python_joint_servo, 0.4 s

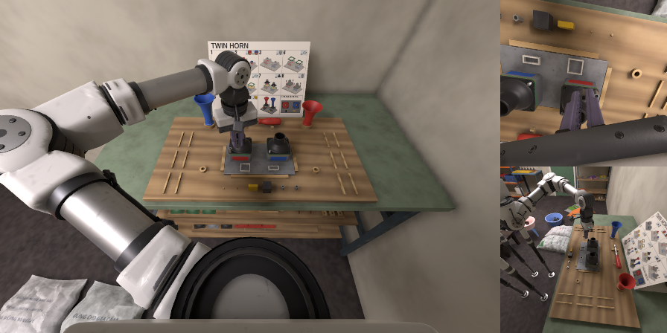R joints -65 108 86 116 72 86 -72, 670 40 999, 0 0 -100, -36 93 0, 9. Torso joints 640. Base. Head 0 52. Camera 245 0 1424, 61 0 -79, 0 -100 0
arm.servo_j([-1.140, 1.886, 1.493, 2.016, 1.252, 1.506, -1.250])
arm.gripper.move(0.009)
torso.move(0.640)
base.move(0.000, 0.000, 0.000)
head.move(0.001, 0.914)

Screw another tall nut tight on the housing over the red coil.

arm.servo_j([-0.980, 1.897, 1.488, 1.809, 1.236, 1.567, -1.984])
arm.gripper.move(0.006)
